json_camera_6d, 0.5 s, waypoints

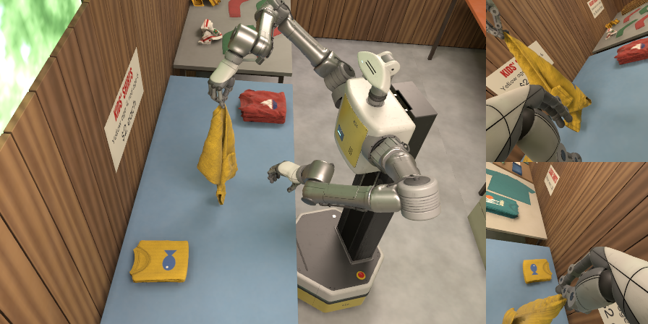R -71 -214 1558, -4 67 74, -69 52 -51, 0, tips 21 62 128, 29 62 137, 5 45 129, -11 52 132. L 150 77 1618, -16 57 81, 70 64 -31, 49, tips 13 -18 134, 25 -84 135, 7 -84 135, -12 -84 131. Base. Camera 1590, 4 -67 -74
{"right": {"position": [-0.071, -0.214, 1.558], "rotation": [0.725, 0.532, -0.438, -0.688, 0.518, -0.509], "gripper": 0.000, "thumb": [0.021, 0.062, 0.128], "index": [0.029, 0.062, 0.137], "middle": [0.005, 0.045, 0.129], "ring": [-0.011, 0.052, 0.132]}, "left": {"position": [0.150, 0.077, 1.618], "rotation": [0.691, -0.517, 0.506, 0.704, 0.640, -0.307], "gripper": 0.049, "thumb": [0.013, -0.018, 0.134], "index": [0.025, -0.084, 0.135], "middle": [0.007, -0.084, 0.135], "ring": [-0.012, -0.084, 0.131]}, "base": [0.000, 0.000, 0.000]}

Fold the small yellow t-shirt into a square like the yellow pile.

{"right": {"position": [-0.070, -0.214, 1.557], "rotation": [0.725, 0.533, -0.437, -0.688, 0.519, -0.508], "gripper": 0.000, "thumb": [0.023, 0.087, 0.110], "index": [0.020, 0.033, 0.122], "middle": [0.005, 0.045, 0.129], "ring": [-0.011, 0.052, 0.132]}, "left": {"position": [0.150, 0.076, 1.618], "rotation": [0.690, -0.518, 0.505, 0.704, 0.641, -0.306], "gripper": 0.049, "thumb": [0.013, -0.018, 0.134], "index": [0.025, -0.084, 0.135], "middle": [0.007, -0.084, 0.135], "ring": [-0.012, -0.084, 0.131]}, "base": [0.000, 0.000, 0.000]}
